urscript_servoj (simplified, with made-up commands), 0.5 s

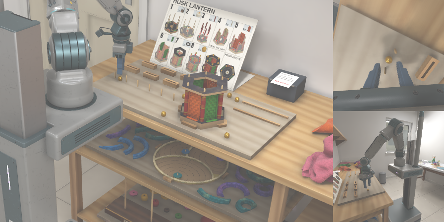R joints -53 52 -42 112 56 40 34, 502 160 69, 0 0 -100, 87 50 0, 33. Torso joints 586. Base. Camera -1045 -1118 1027, 72 49 -50, 58 -81 5
servoj([-0.9181, 0.9093, -0.7404, 1.9521, 0.9823, 0.6938, 0.5976])
rq_move(177)
set_torso([0.586])
set_base([0.000, 0.000, 0.0000])

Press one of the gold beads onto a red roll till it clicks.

servoj([-0.9065, 0.9331, -0.7178, 1.9471, 1.0140, 0.6741, 0.5756])
